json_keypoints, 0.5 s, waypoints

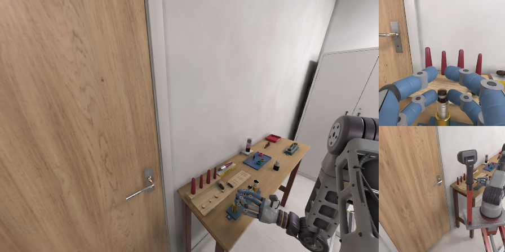R 724 -36 101, 60 80 -1, 80 -60 0, 8, tips 18 -13 146, 18 11 146, -18 14 146, -18 -14 146. Base. Camera 279 191 617, 94 1 -34, 1 -100 0
{"arm": {"points": [651.8, -132.0, 102.8, 713.0, -27.9, 101.2, 735.2, -44.7, 101.2], "thumb": [18.4, -12.5, 146.0], "index": [18.4, 11.4, 145.6], "middle": [-18.4, 14.4, 146.3], "ring": [-18.4, -14.1, 146.4]}, "base": [0.0, 0.0, 0.000]}

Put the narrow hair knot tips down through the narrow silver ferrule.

{"arm": {"points": [661.1, -131.0, 130.2, 717.8, -23.6, 121.4, 750.5, -48.8, 121.1], "thumb": [18.4, -18.9, 146.7], "index": [18.4, 18.7, 146.2], "middle": [-18.4, 17.9, 146.8], "ring": [-18.4, -19.1, 146.4]}, "base": [0.1, -0.1, 0.000]}
